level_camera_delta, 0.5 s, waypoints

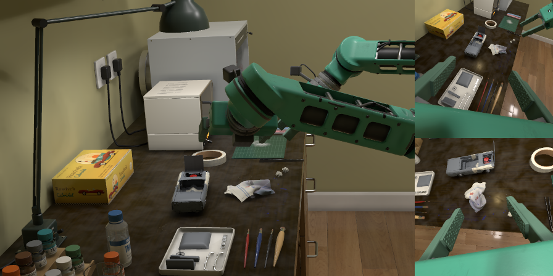R 160 461 1541, -71 70 -6, -9 0 100, 83. L 24 354 1171, -15 51 85, 99 12 10, 104. Base. Camera 606, -2 29 96, 100 7 0

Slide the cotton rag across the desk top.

done
